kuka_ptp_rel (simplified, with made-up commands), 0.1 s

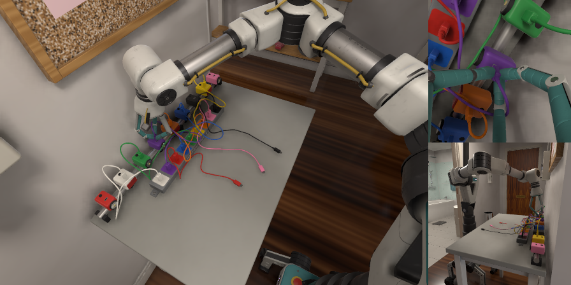R joints 107 32 -107 96 86 -74 64, 709 -132 93, 22 -3 -97, 97 0 22, 0, tips 0 -12 196, 3 2 199, -3 1 199. Torso joints 279. Base. Camera 277 201 681, 32 -53 -79, -88 -47 -4

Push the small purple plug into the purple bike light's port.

PTP_REL {A1 -0.08, A2 0.03, A3 -0.14, A4 0.10, A5 -0.11, A6 0.17, A7 0.11}
GRIP(76.4)
